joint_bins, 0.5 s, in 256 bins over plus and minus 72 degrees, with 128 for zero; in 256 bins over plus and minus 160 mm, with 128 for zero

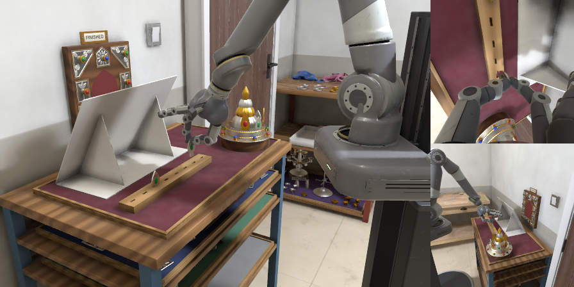R joints 45 10 28 139 -76 15 82, 487 -186 117, 38 -28 -88, 71 -52 47, 0, tips 0 4 168, 30 126 155, 0 22 180, -30 127 155. Torso joints 763. Base. Camera 409 871 486, 2 -94 -34, -100 -2 0

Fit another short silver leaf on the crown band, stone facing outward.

128 118 122 129 147 164 148 0 128 128 128 128 128 128 128 128 128 128 128 128 128 128 128 128
